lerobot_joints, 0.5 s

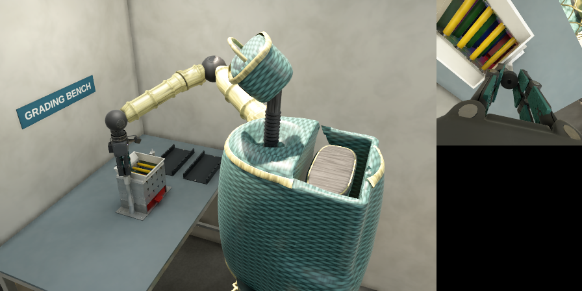R joints 112 37 64 106 105 74 -151, 715 -107 241, -1 0 -100, -57 82 0, 29. Torso joints 701. Base. Camera -201 869 1084, 38 -78 -50, -90 -43 -1
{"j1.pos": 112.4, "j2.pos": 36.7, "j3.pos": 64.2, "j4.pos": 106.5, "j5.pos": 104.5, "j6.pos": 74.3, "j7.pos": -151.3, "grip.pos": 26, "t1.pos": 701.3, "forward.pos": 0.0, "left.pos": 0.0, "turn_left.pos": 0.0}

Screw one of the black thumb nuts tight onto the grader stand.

{"j1.pos": 111.9, "j2.pos": 36.7, "j3.pos": 63.8, "j4.pos": 106.5, "j5.pos": 104.0, "j6.pos": 73.7, "j7.pos": -151.2, "grip.pos": 21, "t1.pos": 701.2, "forward.pos": 0.0, "left.pos": 0.0, "turn_left.pos": 0.0}
